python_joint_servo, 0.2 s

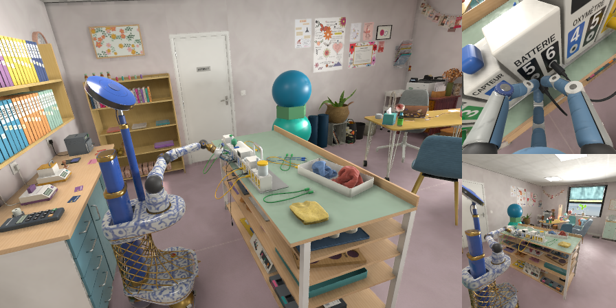R joints -85 85 -99 83 -120 -46 -11, 643 304 912, 80 -29 -53, -60 -48 -64, 7, tips 0 -8 144, 13 5 146, -12 6 146. Torso joints 393. Base. Camera 257 -1490 1660, 20 91 -36, 97 -24 -8
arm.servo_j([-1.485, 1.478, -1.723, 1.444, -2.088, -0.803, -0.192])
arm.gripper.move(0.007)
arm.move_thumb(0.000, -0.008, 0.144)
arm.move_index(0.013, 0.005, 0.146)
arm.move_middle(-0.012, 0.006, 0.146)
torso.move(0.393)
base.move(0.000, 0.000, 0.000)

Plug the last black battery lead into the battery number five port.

arm.servo_j([-1.473, 1.449, -1.705, 1.449, -2.055, -0.787, -0.197])
arm.gripper.move(0.000)
arm.move_thumb(0.000, -0.007, 0.143)
arm.move_index(0.003, 0.002, 0.142)
arm.move_middle(-0.002, 0.004, 0.141)
